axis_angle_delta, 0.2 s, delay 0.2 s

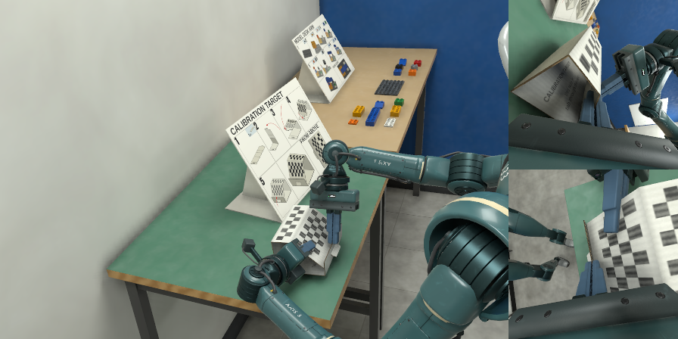R 502 96 62, -27 32 -91, 84 53 -6, 1. L 508 170 71, 27 -94 -20, -51 -31 80, 1. Base. Camera -270 793 844, 74 -47 -48, -58 -81 -10

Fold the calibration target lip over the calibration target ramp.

right position: 0.1 0.0 0.0; rotation: -0.81 -0.59 0.01 0.7; gripper: 0.1
left position: -0.3 0.0 -0.3; rotation: 0.55 0.61 -0.57 0.8; gripper: 0.0
base: 0.0 0.0 0.0
